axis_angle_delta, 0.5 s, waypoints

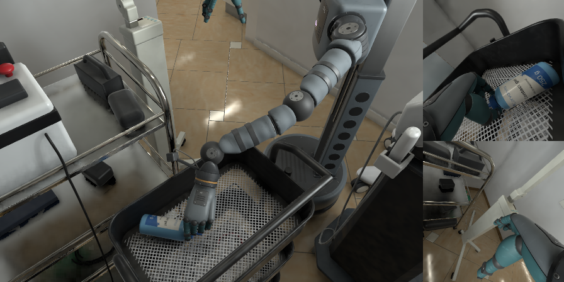R 434 81 1053, 0 0 -100, 100 0 0, 96, tips 15 -12 123, 21 106 124, 4 106 125, -13 107 122, -28 104 102. L 472 669 762, 12 23 -97, -7 -97 -24, 14, tips 15 -27 124, 14 -69 125, 6 -44 65, -10 -41 58, -21 -40 53. Camera 373 1037 1580, 7 -64 -76, -99 -11 0

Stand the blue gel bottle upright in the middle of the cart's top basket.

right position: 0.0 0.0 0.0; rotation: 0.81 -0.58 -0.11 0.1
left position: -1.2 -0.4 3.1; rotation: -0.25 0.71 -0.66 9.9; gripper: 0.0; thumb: 0.3 -2.8 -1.0; index: 0.5 2.9 -1.1; middle: 0.0 -0.1 -0.2; ring: -0.1 -0.2 -0.2; little: 0.0 -0.1 -0.2
